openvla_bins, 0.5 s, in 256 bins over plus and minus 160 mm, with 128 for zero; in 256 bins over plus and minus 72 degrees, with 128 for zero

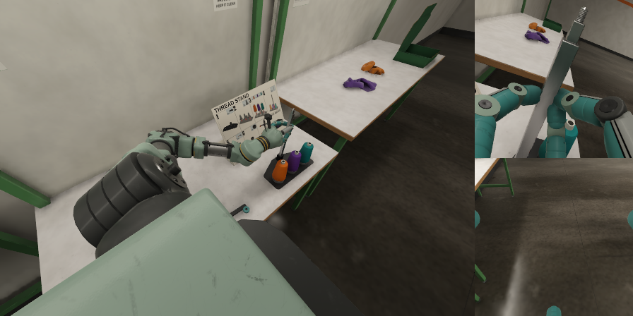R 638 261 67, 74 -22 63, 40 91 -15, 142, tips 0 -82 147, 71 41 147, -71 41 147. L 216 -130 728, 76 -47 44, 43 -14 -89, 6, tips 0 7 146, 15 -13 146, -6 -1 143. Base. Head 50 50. Camera 712, 0 -64 -77

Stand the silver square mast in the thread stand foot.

128 128 128 128 128 128 255 128 128 128 128 128 128 128 128 128 128 134 135 128 128 128 21 128 128 128 128 128 128 128 128 128 128 128 128 128 128
